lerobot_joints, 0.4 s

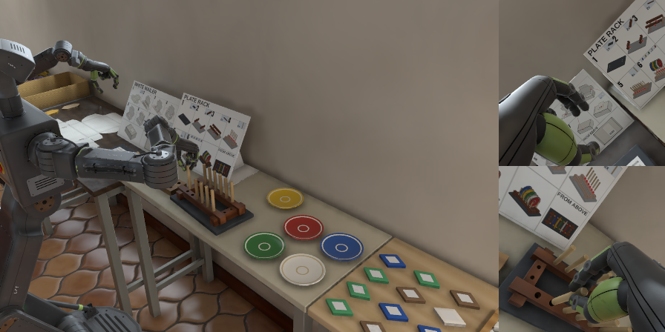R joints 87 61 -89 122 -127 75 -109, 476 -229 173, 0 0 -100, 100 -8 0, 3, tips 15 36 124, 24 51 125, 6 57 125, -10 41 60, -22 40 54. L joints 95 73 -67 116 81 -72 30, 479 289 347, 17 -5 -98, -95 25 -18, 44, tips 15 -17 124, 24 -76 126, 6 -76 125, -10 -40 66, -22 -39 59. Torso joints 473. Base. Camera -357 -1463 998, 59 64 -49, 72 -69 -3
{"right_j1.pos": 87.2, "right_j2.pos": 60.5, "right_j3.pos": -89.3, "right_j4.pos": 122.5, "right_j5.pos": -126.9, "right_j6.pos": 75.3, "right_j7.pos": -108.6, "right_grip.pos": 3, "right_thumb_x.pos": 15.5, "right_thumb_y.pos": 35.8, "right_thumb_z.pos": 124.1, "right_index_x.pos": 23.6, "right_index_y.pos": 51.2, "right_index_z.pos": 124.9, "right_middle_x.pos": 5.9, "right_middle_y.pos": 56.6, "right_middle_z.pos": 125.1, "right_ring_x.pos": -10.2, "right_ring_y.pos": 41.3, "right_ring_z.pos": 59.8, "right_little_x.pos": -21.9, "right_little_y.pos": 40.4, "right_little_z.pos": 54.3, "left_j1.pos": 95.1, "left_j2.pos": 73.2, "left_j3.pos": -67.5, "left_j4.pos": 115.7, "left_j5.pos": 80.7, "left_j6.pos": -72.2, "left_j7.pos": 30.0, "left_grip.pos": 46, "left_thumb_x.pos": 15.0, "left_thumb_y.pos": -17.4, "left_thumb_z.pos": 124.0, "left_index_x.pos": 23.8, "left_index_y.pos": -76.2, "left_index_z.pos": 125.5, "left_middle_x.pos": 6.4, "left_middle_y.pos": -76.4, "left_middle_z.pos": 125.0, "left_ring_x.pos": -9.7, "left_ring_y.pos": -39.9, "left_ring_z.pos": 65.9, "left_little_x.pos": -21.5, "left_little_y.pos": -39.4, "left_little_z.pos": 59.3, "t1.pos": 473.3, "forward.pos": 0.0, "left.pos": 0.0, "turn_left.pos": 0.0}

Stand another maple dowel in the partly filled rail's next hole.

{"right_j1.pos": 86.4, "right_j2.pos": 62.0, "right_j3.pos": -89.6, "right_j4.pos": 122.3, "right_j5.pos": -127.3, "right_j6.pos": 73.6, "right_j7.pos": -110.1, "right_grip.pos": 0, "right_thumb_x.pos": 15.3, "right_thumb_y.pos": 40.0, "right_thumb_z.pos": 123.0, "right_index_x.pos": 22.7, "right_index_y.pos": 50.2, "right_index_z.pos": 124.6, "right_middle_x.pos": 5.8, "right_middle_y.pos": 53.7, "right_middle_z.pos": 124.2, "right_ring_x.pos": -10.3, "right_ring_y.pos": 41.3, "right_ring_z.pos": 59.8, "right_little_x.pos": -21.0, "right_little_y.pos": 39.9, "right_little_z.pos": 53.8, "left_j1.pos": 95.1, "left_j2.pos": 73.1, "left_j3.pos": -67.5, "left_j4.pos": 115.7, "left_j5.pos": 80.6, "left_j6.pos": -72.2, "left_j7.pos": 30.0, "left_grip.pos": 46, "left_thumb_x.pos": 14.9, "left_thumb_y.pos": -17.6, "left_thumb_z.pos": 124.0, "left_index_x.pos": 23.7, "left_index_y.pos": -76.4, "left_index_z.pos": 124.6, "left_middle_x.pos": 6.4, "left_middle_y.pos": -76.4, "left_middle_z.pos": 124.9, "left_ring_x.pos": -9.8, "left_ring_y.pos": -39.8, "left_ring_z.pos": 65.9, "left_little_x.pos": -20.8, "left_little_y.pos": -38.9, "left_little_z.pos": 59.5, "t1.pos": 473.3, "forward.pos": 0.1, "left.pos": -0.3, "turn_left.pos": 0.0}
